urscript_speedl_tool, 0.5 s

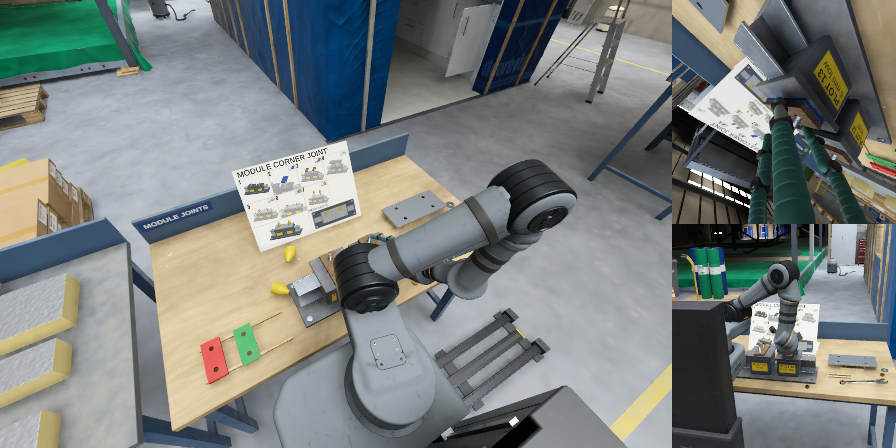R 128 683 496, -52 54 66, 30 84 -46, 61. Base. Camera 1634, 0 76 66, 100 0 0

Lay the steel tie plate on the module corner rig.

speedl(in_tool([0.000, 0.000, 0.000, 0.00, 0.00, 0.00]), a=5)
rq_move(102)
set_base([0.000, 0.000, 0.000])
